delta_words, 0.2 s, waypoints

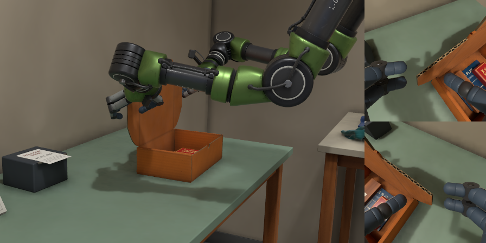R 0 279 1605, -72 67 -19, -25 0 97, 48, tips 0 -33 129, 12 31 131, -12 32 131. L -131 278 1307, -35 67 66, 88 0 47, 47, tips 0 33 129, 12 -32 130, -12 -32 130. Base. Camera 455, 1 22 98, 100 -3 0

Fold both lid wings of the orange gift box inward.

R left 15 down 1 near 22 tipaway 0 open 1t500500500i500500500m500500500 L right 6 up 1 away 26 tipaway 0 close 1t500500500i500500500m500500500 B500500500
